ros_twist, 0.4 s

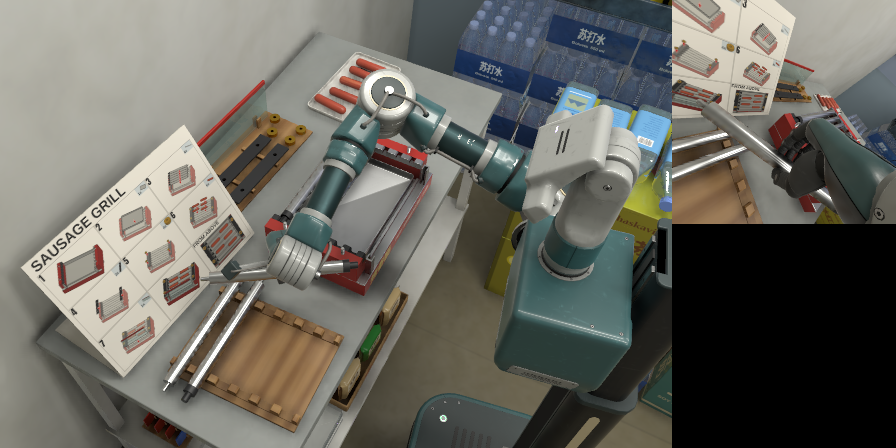R 521 -15 143, 4 -4 -100, 48 -88 5, 20, tips 16 31 123, 20 65 125, 4 65 124, -13 64 122, -27 64 110. Base. Camera 214 621 1196, 18 -58 -79, -95 -30 1

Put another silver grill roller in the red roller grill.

twist: {linear: {x: -0.041, y: -0.144, z: 0.026}, angular: {x: 0.39, y: 0.07, z: -1.22}}
gripper: {position: 0.005}
thumb: {thumb_x: -0.005, thumb_y: -0.001, thumb_z: 0.001}
index: {index_x: 0.000, index_y: 0.000, index_z: 0.000}
middle: {middle_x: 0.000, middle_y: 0.000, middle_z: 0.000}
ring: {ring_x: 0.000, ring_y: 0.000, ring_z: 0.000}
little: {little_x: 0.000, little_y: 0.000, little_z: 0.000}
cmd_vel: {linear: {x: 0.000, y: 0.000}, angular: {z: 0.000}}
